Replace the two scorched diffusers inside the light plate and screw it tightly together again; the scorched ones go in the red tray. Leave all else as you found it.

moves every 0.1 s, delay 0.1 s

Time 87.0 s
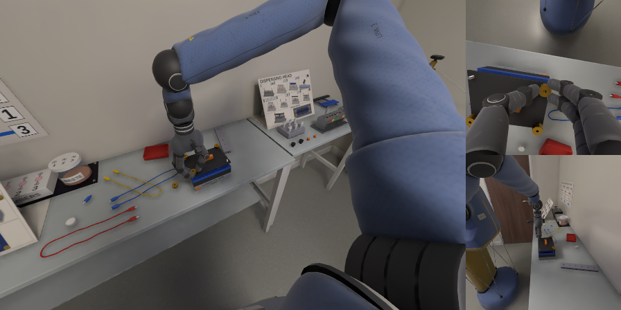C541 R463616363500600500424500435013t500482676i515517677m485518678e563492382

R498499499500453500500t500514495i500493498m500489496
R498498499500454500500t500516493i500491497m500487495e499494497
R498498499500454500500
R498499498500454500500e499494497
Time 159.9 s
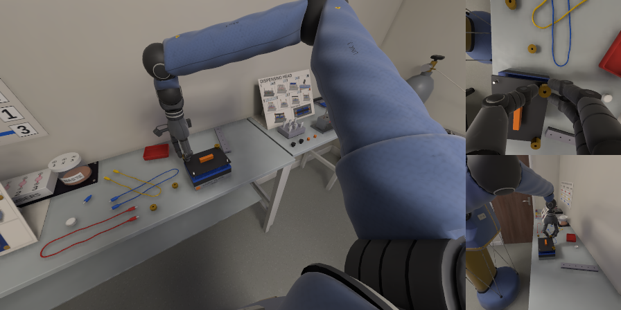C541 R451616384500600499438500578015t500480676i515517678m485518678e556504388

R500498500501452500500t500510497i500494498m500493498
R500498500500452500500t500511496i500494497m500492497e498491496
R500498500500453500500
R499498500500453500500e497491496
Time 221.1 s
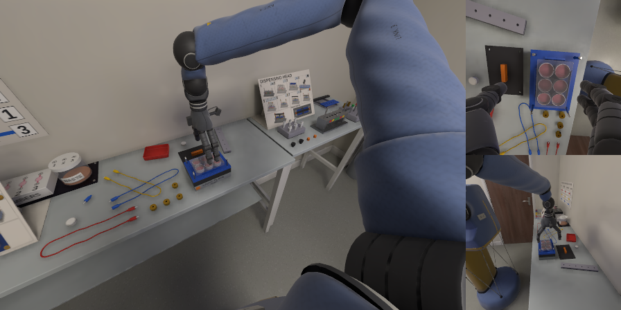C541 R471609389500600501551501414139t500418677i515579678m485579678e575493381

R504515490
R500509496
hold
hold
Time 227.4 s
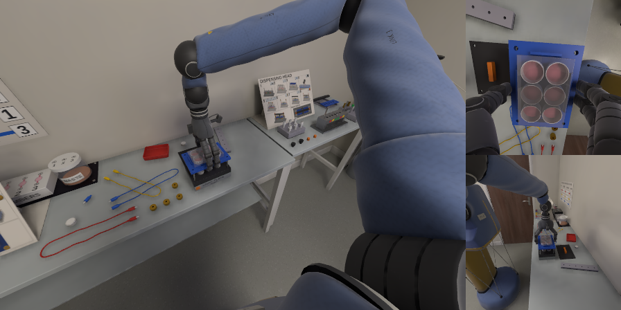C541 R472614383501600499551499414118t500429678i515570679m485569679e575496383

R518486508e517479487
R530490513e530490488
R538495517500501500500e538502491
R540498520e539507492
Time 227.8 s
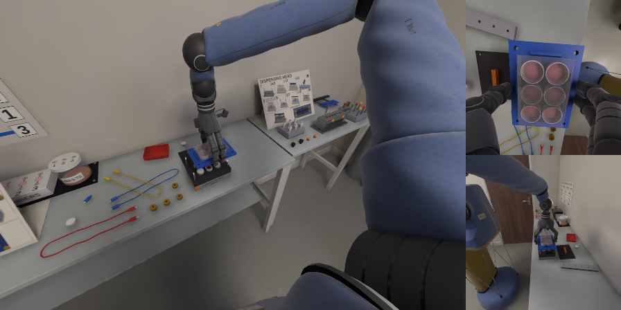C541 R480610387501600499551499414118t500429678i515570679m485569679e583490378

R540498520e537507492
R540497519e536508491
R539497518e535508490
R539498518e533509490
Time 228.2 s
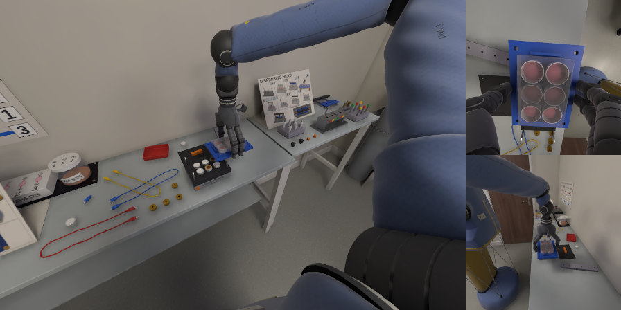C541 R498609396500600499550499413118t500429678i515570679m485569679e599493374

R540501519e532510490
R537507518e528513492
R525521512e517517499
R512535505e506519506
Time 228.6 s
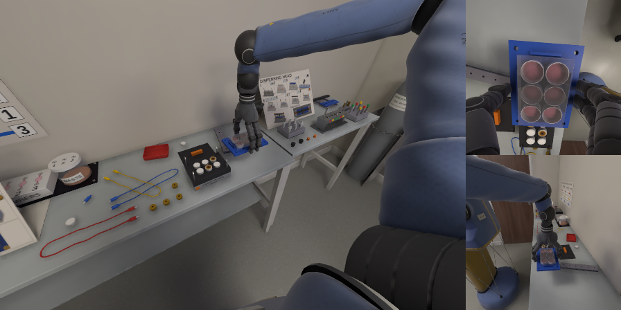C541 R516611405500600499550499413118t500429678i515570679m485569679e613497369

R503542500e498522511
R500541499e499523511
R499534498501501500500e501526510
R500526498
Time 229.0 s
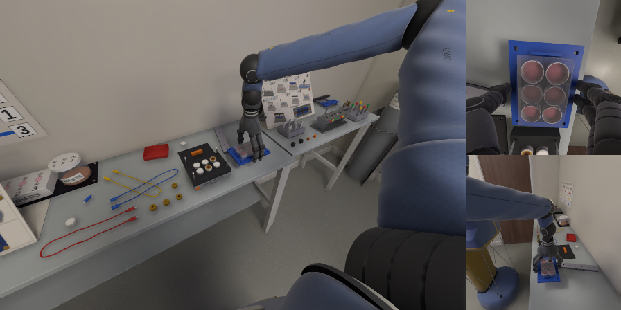C541 R519629407501600499550498413118t500429678i515570679m485569679e614506373

R500518498
R499511498
R499504498
hold
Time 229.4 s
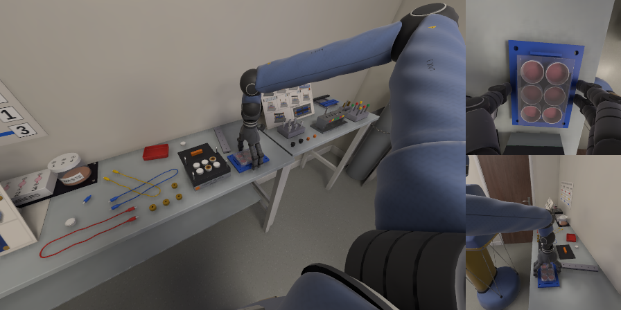C541 R519639407501600499549499413118t500429678i515570679m485569679e613513375

R500498499
hold
hold
R499499499
R499501499
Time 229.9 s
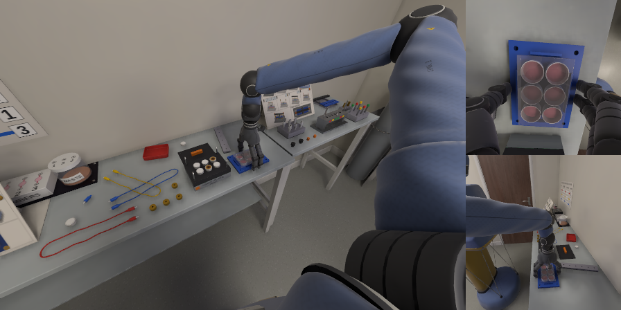C541 R519640407501600499549499413118t500429678i515570679m485569679e613513376

R499501498
R500498499
R500498499
hold
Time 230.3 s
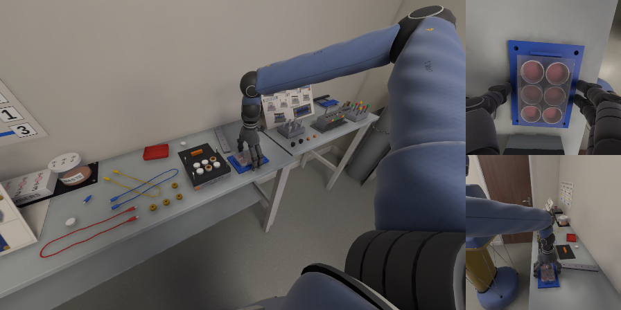C541 R519640407500600499549499413118t500429678i515570679m485570679e613513376

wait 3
Rt500515501i500488501m500489501
Rt500505501i500496501m500496501
Rt500499500i500501500m500501500
R499498498t500498500i500502500m500502500
Rt500497500i500503500m500503500
Rt500496500i500504500m500504500
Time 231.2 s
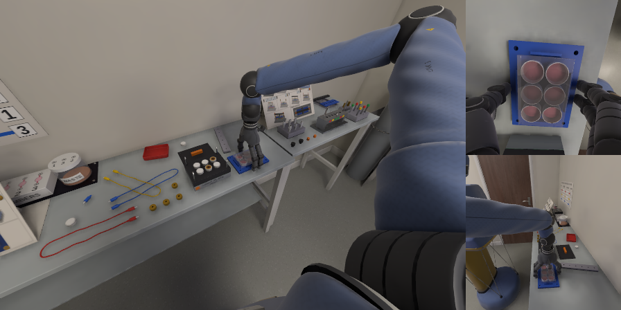C541 R519640407500600499549499413122t500427678i515571679m485571679e613513376

Rt500494500i500505500m500506500
Rt500496499m500503499
Ri500502499m500502499
Ri500501499m500501499
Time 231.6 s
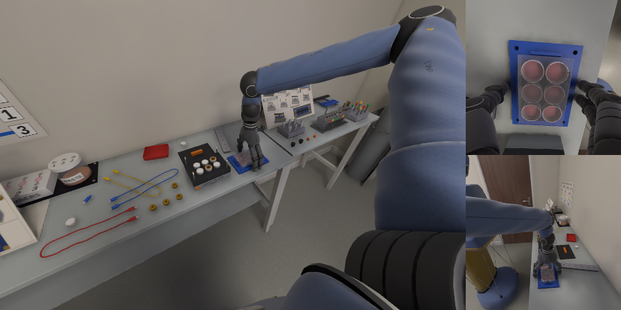C541 R519640407501600499549499413133t500421677i515576679m485576679e613513376

hold
hold
Ri500501500
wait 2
R500495499
R500491499
R499489499
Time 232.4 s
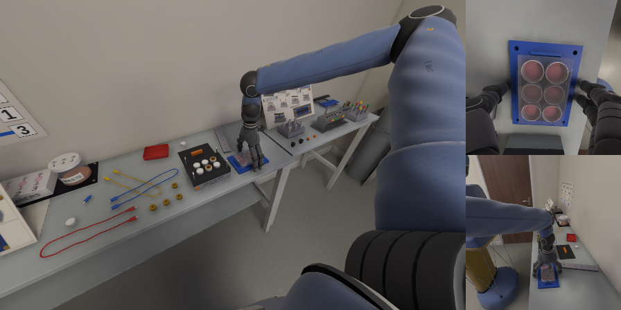C541 R519639407501600499549499413134t500421677i515578678m485577678e614513376

R499489499
R499488499
R500486498t500505500i500496500m500497500
R500485498t500513500i500488500m500489500
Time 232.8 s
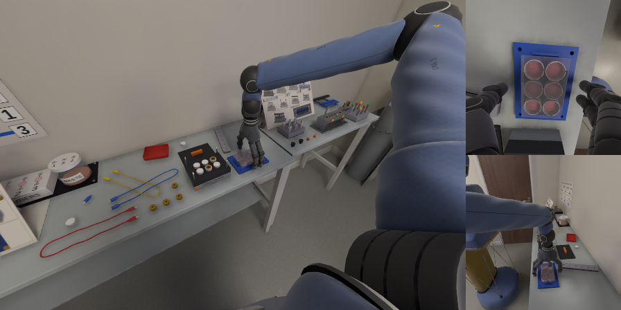C541 R519635407500600499549499413134t500421677i515578678m485577678e614511375

R499485499500499500500t500512500i500488500m500489500
R499484499500497500500i500488500m500489500
R499482499500495500500t500504500i500488500m500489500e501491496
R499480499500494500500t500504500i500488500m500489500
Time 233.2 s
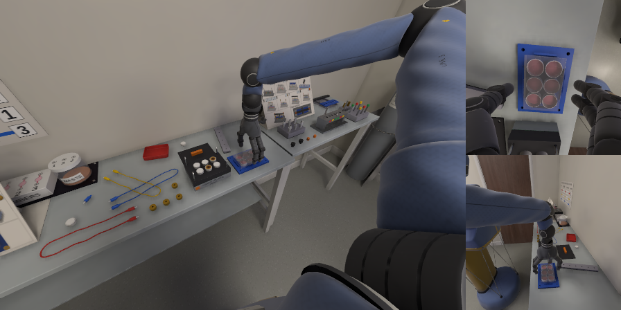C541 R519629407500600499551499414111t500433677i515566678m485566678e615509373

R499479499500493500500t500505500i500488500m500489500
R499478499500492500500t500508500i500488500m500488500
R498475498500491499500t500509500i500488495m500488497
R497474498500490499500t500509500i500488490m500488492
